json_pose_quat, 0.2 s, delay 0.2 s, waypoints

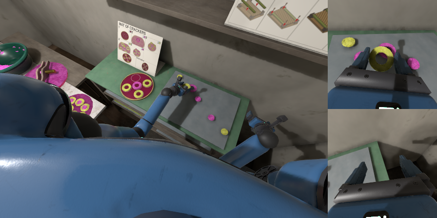R 443 -460 159, 73 -34 -59, -43 -91 0, 94. L 629 -18 70, 73 -50 -46, -57 -82 0, 68. Camera 89 15 772, 41 11 -91, 25 -97 0
{"right": {"position": [0.443, -0.460, 0.159], "rotation": [0.099, 0.870, -0.194, 0.443], "gripper": 0.094}, "left": {"position": [0.629, -0.018, 0.070], "rotation": [0.154, 0.817, -0.253, 0.495], "gripper": 0.068}}

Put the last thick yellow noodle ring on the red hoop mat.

{"right": {"position": [0.443, -0.459, 0.160], "rotation": [0.099, 0.870, -0.193, 0.443]}, "left": {"position": [0.623, 0.084, 0.070], "rotation": [0.106, 0.845, -0.175, 0.494]}}
